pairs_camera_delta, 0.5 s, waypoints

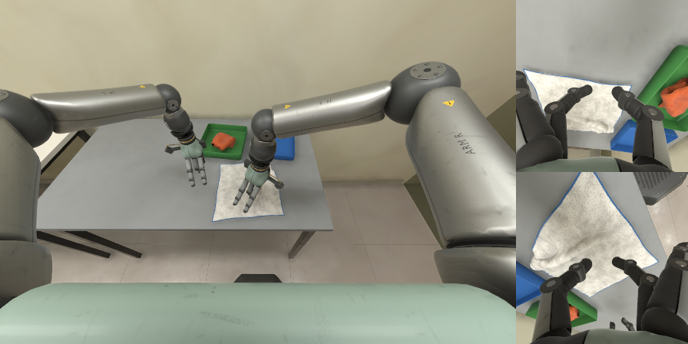R -7 62 669, -9 57 82, -55 66 -51, 30, tips 0 -24 145, 23 101 131, 0 23 146, -23 101 131. L -240 -30 738, 8 59 80, -11 -79 60, 29, tips 0 24 145, 23 -103 129, 0 -22 146, -23 -102 130. Base. Head 0 53. Camera 694, 0 -60 -80

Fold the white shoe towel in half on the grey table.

R: position x=-166 y=+39 z=-16 rotation rx=+1.0 ry=-21.9 rz=-27.7 grip=-1 thumb thumb_x=+0 thumb_y=+0 thumb_z=+0 index index_x=+0 index_y=+2 index_z=-1 middle middle_x=+0 middle_y=+0 middle_z=+0 ring ring_x=+0 ring_y=+2 ring_z=-1 | L: position x=+64 y=-47 z=+47 rotation rx=+0.5 ry=+4.8 rz=+2.2 grip=+1 thumb thumb_x=+0 thumb_y=+0 thumb_z=+0 index index_x=+0 index_y=+0 index_z=+0 middle middle_x=+0 middle_y=-1 middle_z=+1 ring ring_x=+0 ring_y=-1 ring_z=-1
